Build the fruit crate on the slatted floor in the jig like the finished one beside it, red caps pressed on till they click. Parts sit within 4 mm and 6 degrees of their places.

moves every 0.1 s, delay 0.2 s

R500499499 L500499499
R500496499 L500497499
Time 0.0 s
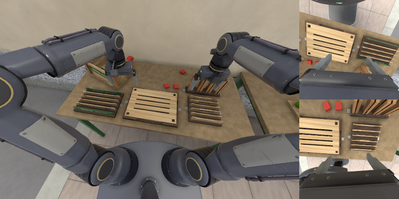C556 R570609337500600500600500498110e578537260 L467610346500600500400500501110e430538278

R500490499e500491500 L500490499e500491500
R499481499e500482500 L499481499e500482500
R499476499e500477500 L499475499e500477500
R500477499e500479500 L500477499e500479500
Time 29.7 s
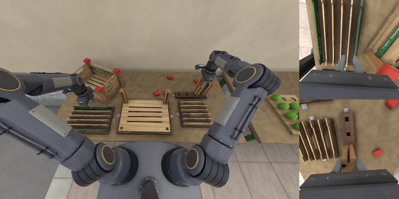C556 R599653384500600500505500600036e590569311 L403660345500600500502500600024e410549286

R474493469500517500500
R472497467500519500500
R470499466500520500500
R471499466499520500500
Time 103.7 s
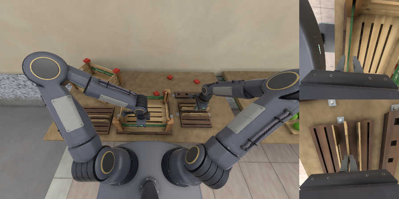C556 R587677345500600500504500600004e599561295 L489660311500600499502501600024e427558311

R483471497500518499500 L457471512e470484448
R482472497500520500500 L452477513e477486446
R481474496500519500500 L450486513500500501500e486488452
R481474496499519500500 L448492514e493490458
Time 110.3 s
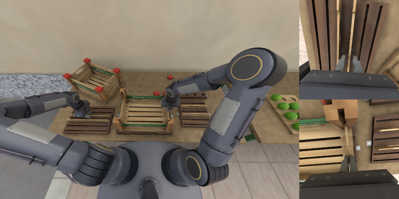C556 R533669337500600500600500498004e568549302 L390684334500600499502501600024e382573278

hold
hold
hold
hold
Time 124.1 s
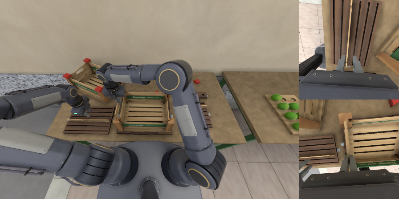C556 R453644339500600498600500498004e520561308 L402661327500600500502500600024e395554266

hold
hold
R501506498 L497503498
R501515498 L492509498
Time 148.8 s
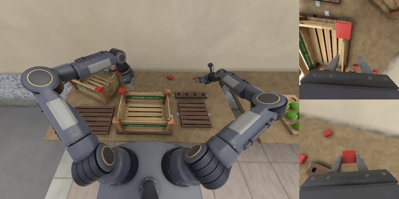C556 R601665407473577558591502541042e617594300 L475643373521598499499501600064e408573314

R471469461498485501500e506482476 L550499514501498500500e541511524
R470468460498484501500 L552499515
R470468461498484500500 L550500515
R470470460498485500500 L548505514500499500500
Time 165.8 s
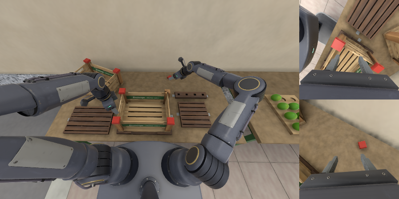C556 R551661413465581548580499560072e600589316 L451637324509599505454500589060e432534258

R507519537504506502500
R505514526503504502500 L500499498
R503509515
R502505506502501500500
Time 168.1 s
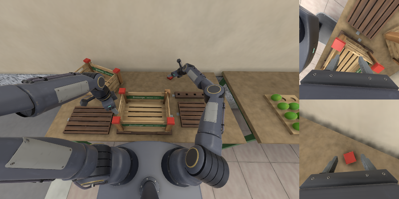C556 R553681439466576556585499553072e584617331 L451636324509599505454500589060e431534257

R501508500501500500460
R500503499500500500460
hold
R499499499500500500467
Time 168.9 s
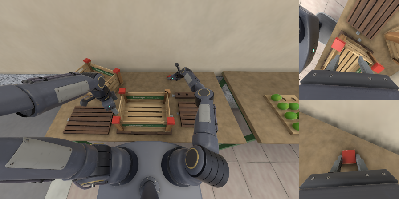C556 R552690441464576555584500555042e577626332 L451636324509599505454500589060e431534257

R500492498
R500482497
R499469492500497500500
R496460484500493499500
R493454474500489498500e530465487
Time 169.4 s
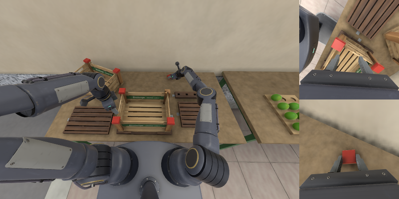C556 R552686440464576555584500555042e579623332 L451637324509599505454500589060e431534257

R490454467500486498500
R489455464500484498500
R489456463499483498500
R490456463499483498500
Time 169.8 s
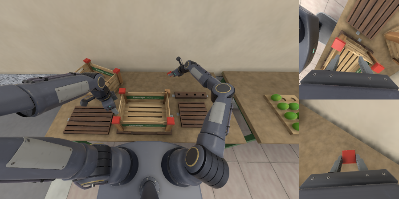C556 R549668429458577549573497568042e591609327 L451637324509599505454500589060e431534258

R490456462500483498500
R489460461500483498500
R488465459500483498500
R487473456501483498500e514482481
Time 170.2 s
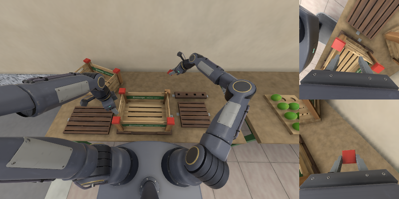C556 R545650414451578538555495583042e599596319 L451637324509599505454500589060e431534258

R487481451501483498500e516485479
R486490447501484498500e517489479
R485497445501484498500
R486501445501484498500
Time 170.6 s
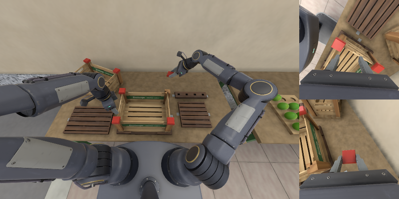C556 R540640395446580526533492594042e605587311 L451637324509599505454500589060e431534258

R486502446501484498500
R488503453501486499500
R490505462501488499500
R494506475501492500500
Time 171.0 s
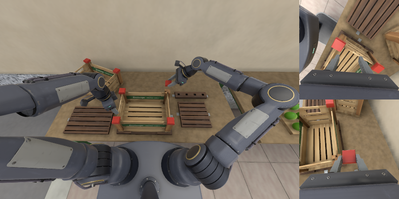C556 R534641373444581516512489599042e611582301 L451637324509599505454500589060e431534258

R496506486500496500500
R498505494
R499503498
Re501505502
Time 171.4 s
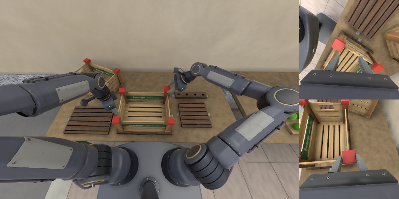C556 R532644364443582511502489599042e613581298 L451637324509599505454500589060e431534258

hold
hold
hold
hold
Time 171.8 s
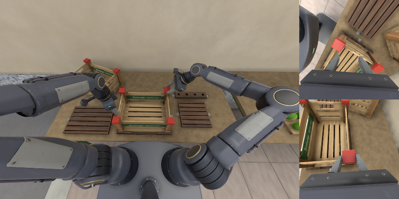C556 R532644364443582510502489599042e614583298 L451637324509599505454500589060e431534258

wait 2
R500500499
R501502498501500499500
R502504498
R502504499
R501504500
R502502501
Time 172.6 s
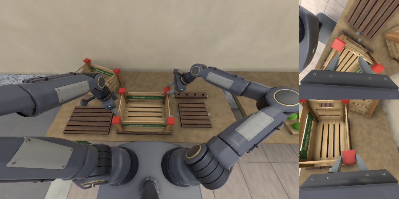C556 R532645364444582511502488599042e614582298 L451637324509599505454500589060e431534258

R503500502
R503500502499500501500
R501501500498500502500
R500503500497500503500
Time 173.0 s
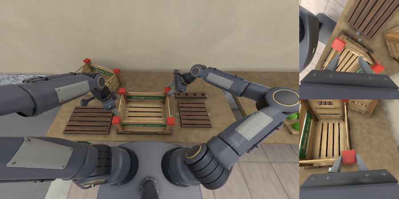C556 R533646364444582511502488599042e614583298 L451637324509599505454500589060e431534258

R500503499495500505500
R500504499494500507500
R499504498494500506500
R498504498496500504500
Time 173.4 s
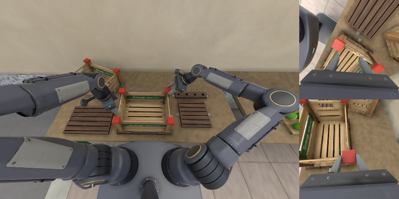C556 R533648365440580507502493600042e615587299 L451637324509599505454500589060e431534258

R498504498
R499505499
R500506499
R500508499
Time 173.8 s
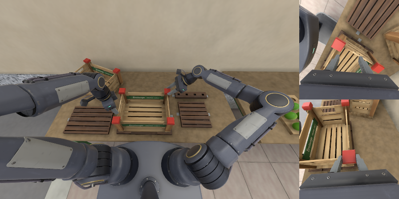C556 R533649364435576502503499600042e616592300 L451637324509599505454500589060e431534258

R499510499
R499512499
R500514499
R499514499
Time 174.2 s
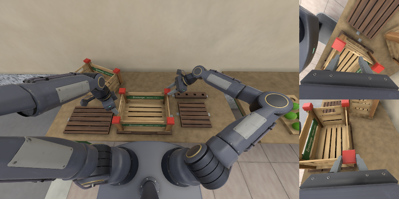C556 R533650365434575503503499600042e617593301 L451637324509599505454500589060e432534259

R499500500500500500500
R499500499500500499500
hold
hold
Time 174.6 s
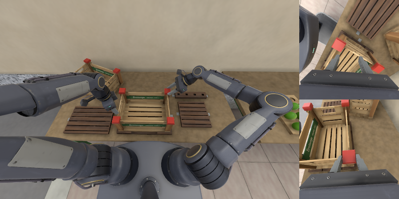C556 R534650365434575502503500600042e617593301 L451637324509599505454500589060e432534258

hold
hold
R499500499500500499518
hold
hold
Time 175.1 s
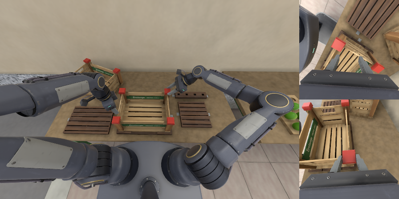C556 R533650364434575502503499600042e616592300 L451637324509599505454500589060e431534258

hold
hold
hold
R500497499
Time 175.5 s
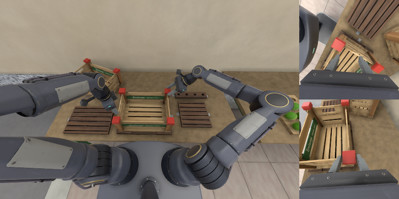C556 R533650364435576502503499600055e616592300 L451637324509599505454500589060e431534258

R500489499
R502479499500500499500
R510468498500500496500
R522462497500500492500
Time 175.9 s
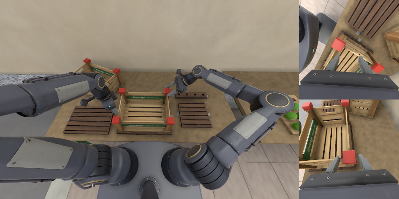C556 R533648364435576502503499600060e616591300 L451637324509599505454500589060e431534258

R536461495500500488500
R545466494500500485500
R550469494499500483500e493472483
R545473495499499484500e493478487
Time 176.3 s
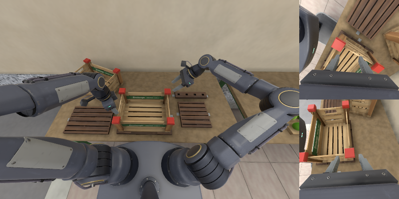C556 R542634363443582502503499600060e614579294 L451637324509599505454500589060e431534258

R535480496499499488500e494484491
R522487497500500492500e495490495
R510494498500500496500
hold
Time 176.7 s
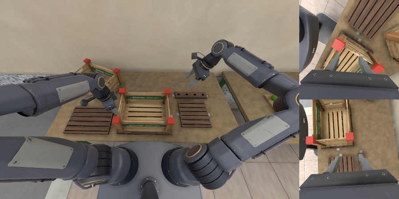C556 R560623362462592501502500600060e611569288 L451637324509599505454500589060e432534258

hold
hold
R500500499
hold
R500501499
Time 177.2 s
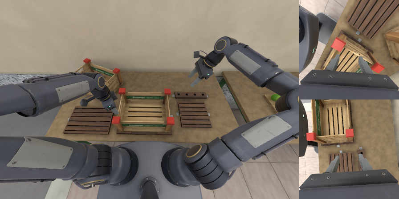C556 R563621361465594501502500600060e611568287 L451637324509599505454500589060e431534258

hold
hold
hold
hold
hold
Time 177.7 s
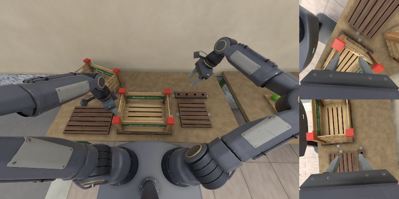C556 R563622361465594501502500600060e611568287 L451637324509599505454500589060e431534258

hold
hold
hold
hold
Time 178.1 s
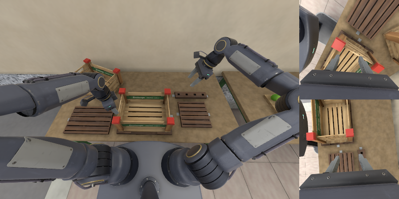C556 R563622361465594501502500600060e611568287 L451637324509599505454500589060e431534258

hold
hold
hold
hold
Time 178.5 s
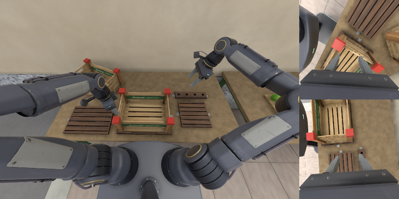C556 R563622361465594501502500600060e611568287 L451637324509599505454500589060e431534258

done
